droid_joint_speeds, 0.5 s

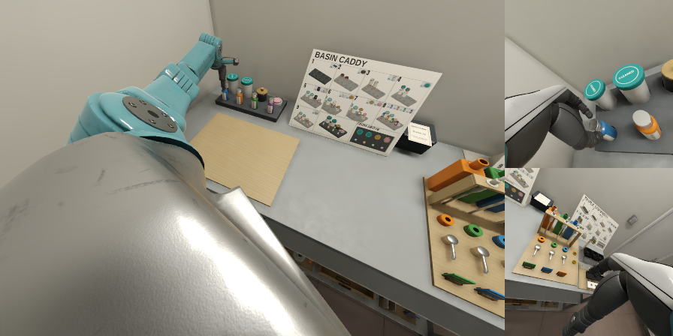R joints 37 60 0 120 61 -98 25, 461 -391 261, 0 -1 -100, 100 0 0, 96, tips 15 -12 123, 21 106 124, 4 106 125. L joints 45 62 -7 39 37 -58 23, 437 787 99, 0 0 -100, -50 -87 0, 18, tips 15 -24 124, 16 -70 125, 6 -43 73. Torso joints 314. Base. Camera 106 59 538, 32 47 -82, 83 -56 0

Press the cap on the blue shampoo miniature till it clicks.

[0.00, 0.00, 0.00, 0.00, 0.00, 0.00, 0.00, 0.00, 0.000, 0.000, 0.000, 0.000, 0.000, 0.000, 0.000, 0.000, 0.000, -0.03, 0.08, 0.04, 0.17, 0.04, -0.14, 0.02, 0.82, 0.000, 0.000, 0.000, 0.000, 0.000, 0.000, 0.000, 0.000, 0.000, 0.000, 0.000, 0.000, 0.000]
